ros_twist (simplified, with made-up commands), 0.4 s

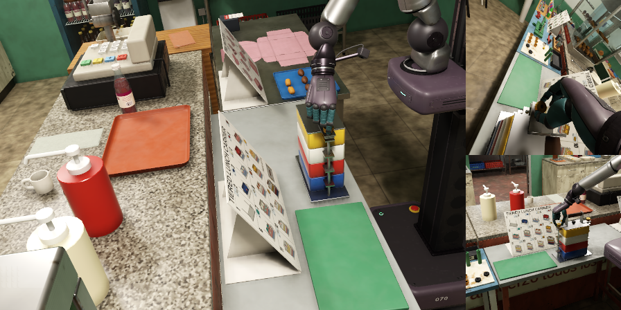R 439 281 251, 0 0 -100, 27 96 0, 11, tips 16 28 124, 15 65 125, 7 43 71, -10 40 64, -21 40 57. Base. Camera 688 1254 872, 1 -83 -56, -99 7 -13

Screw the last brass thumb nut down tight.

twist: {linear: {x: 0.000, y: 0.000, z: 0.000}, angular: {x: 0.00, y: 0.00, z: 0.00}}
gripper: {position: 0.018}
thumb: {thumb_x: -0.030, thumb_y: -0.025, thumb_z: 0.005}
index: {index_x: 0.019, index_y: 0.022, index_z: 0.004}
middle: {middle_x: 0.000, middle_y: 0.000, middle_z: 0.000}
ring: {ring_x: 0.000, ring_y: 0.000, ring_z: 0.000}
little: {little_x: 0.000, little_y: 0.000, little_z: 0.000}
cmd_vel: {linear: {x: 0.000, y: 0.000}, angular: {z: 0.000}}
